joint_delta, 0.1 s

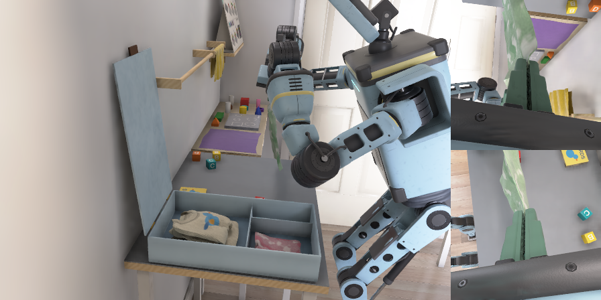R joints 91 35 -35 122 -85 92 -14, 421 -82 337, 11 67 -73, 99 0 16, 2. L joints 85 38 -26 121 -82 96 -20, 428 130 335, 12 -67 -73, 99 1 15, 2. Torso joints 429. Base. Camera 407 1347 648, 12 -92 -38, -99 -15 4

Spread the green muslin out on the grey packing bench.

R471493481517487486521498 L449531515519517492490498 B500500500
